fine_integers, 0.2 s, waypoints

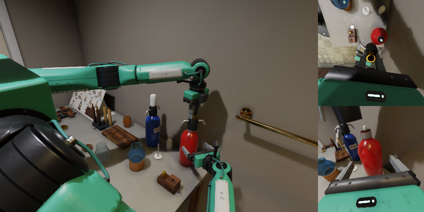R 687 -191 154, 53 83 -17, 84 -54 -1, 110. L 678 -164 325, 0 -1 -100, 99 -17 0, 25. Base. Camera 58 -484 700, 68 58 -44, 66 -75 3
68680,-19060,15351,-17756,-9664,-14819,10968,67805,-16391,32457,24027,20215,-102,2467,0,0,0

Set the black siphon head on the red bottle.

69838,-17189,14809,-17682,-9656,-14900,10968,67817,-16358,32523,24024,20215,-107,1325,4,5,0
